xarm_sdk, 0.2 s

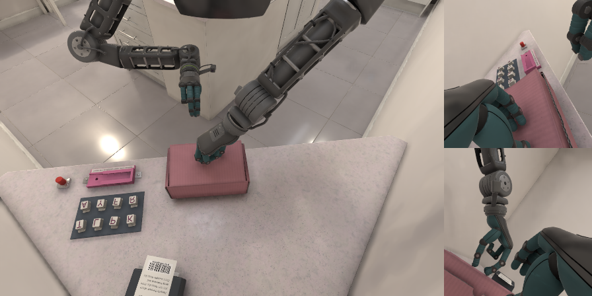R 398 -70 157, 77 8 -63, 63 7 77, 36, tips 15 21 124, 24 72 126, 6 72 126, -10 40 66. L 537 -8 123, 0 1 -100, -36 93 0, 22, tips 15 -28 124, 24 -65 126, 6 -65 125, -10 -41 66. Base. Camera 870 33 666, -55 -2 -83, -4 100 0
right.set_servo_cartesian([397.8, -70.5, 156.7, 129.4, 0.4, 96.0])
right.set_gripper_position(321)
right.move_thumb(14.7, 20.9, 124.4)
right.move_index(24.1, 72.2, 125.8)
right.move_middle(5.9, 72.1, 125.6)
right.move_ring(-9.9, 40.1, 65.8)
left.set_servo_cartesian([536.6, -8.4, 123.0, 179.7, 0.2, -158.8])
left.set_gripper_position(195)
left.move_thumb(15.2, -28.3, 124.5)
left.move_index(23.6, -65.5, 125.6)
left.move_middle(6.0, -65.2, 125.3)
left.move_ring(-9.8, -40.6, 65.5)
base.move(0.0, 0.0, 0.0)

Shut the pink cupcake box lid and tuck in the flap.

right.set_servo_cartesian([396.9, -70.8, 156.8, 129.4, 0.4, 95.9])
right.move_thumb(14.7, 20.6, 124.5)
right.move_index(24.1, 72.0, 125.7)
right.move_middle(5.9, 72.0, 125.6)
right.move_ring(-9.9, 40.1, 65.9)
left.set_servo_cartesian([533.4, -8.4, 116.0, 179.6, 0.1, -158.8])
left.set_gripper_position(199)
left.move_thumb(18.1, -27.4, 125.0)
left.move_index(23.7, -65.6, 125.7)
left.move_ring(-9.8, -40.5, 65.0)
